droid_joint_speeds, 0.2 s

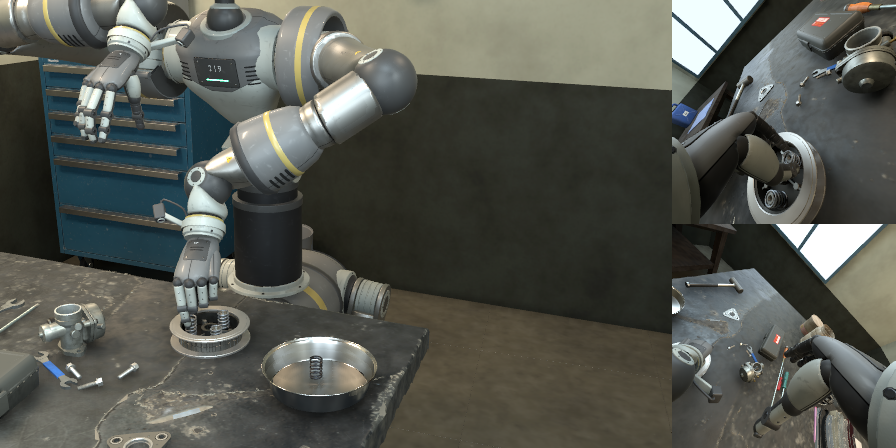R joints 127 21 -81 114 -114 99 -90, 597 33 297, 0 0 -100, 100 0 0, 81, tips 13 -10 103, 18 89 104, 3 90 105, -11 90 102, -24 88 86. L joints -58 139 55 114 39 -67 111, 644 166 38, 0 0 -100, -96 -30 0, 9, tips 13 -25 104, 13 -54 105, 6 -38 52, -8 -37 47, -18 -35 43. Torso joints 155. Camera 1482 700 521, -89 -32 -33, -35 94 2

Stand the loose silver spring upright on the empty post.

[0.00, 0.00, 0.00, 0.00, 0.00, 0.00, 0.00, 0.00, 0.000, 0.000, 0.000, 0.000, 0.000, 0.000, 0.000, 0.000, 0.000, 0.000, 0.000, 0.000, 0.000, 0.000, 0.000, 0.09, -0.03, 0.02, 0.06, 0.08, -0.03, -0.04, 0.82, 0.000, 0.017, 0.000, 0.000, -0.017, 0.000, 0.000, 0.000, 0.000, 0.000, 0.000, 0.000, 0.000, 0.000, 0.000, 0.000]
